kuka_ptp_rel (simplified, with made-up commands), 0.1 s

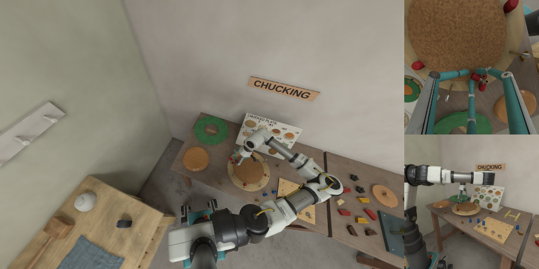R joints 71 83 -71 116 -90 86 126, 396 -338 67, 1 9 -100, 6 99 9, 20, tips 0 -15 199, 15 8 200, -15 8 200. Torso joints 330. Base. Head -10 58. Camera 88 -23 1006, 52 -9 -85, -17 -98 -1

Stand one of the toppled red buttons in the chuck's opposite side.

GRIP(5.2)
SET_index({index_x -1.5, index_y -0.1, index_z 0.1})
